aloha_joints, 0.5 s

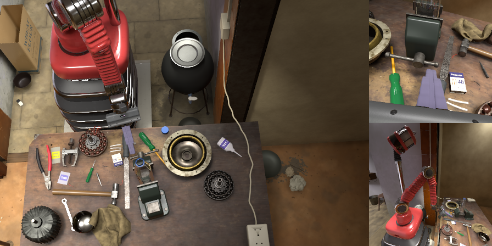R joints -31 36 141 21 -50 -2, 511 216 509, 79 16 -60, 20 -98 0, 0. Camera 1073 425 2101, -39 0 -92, 6 100 -2
[-0.548, 0.622, 2.458, 0.359, -0.870, -0.028, 0.00]

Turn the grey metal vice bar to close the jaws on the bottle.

[-0.469, 0.597, 2.427, 0.289, -0.814, -0.043, 0.00]
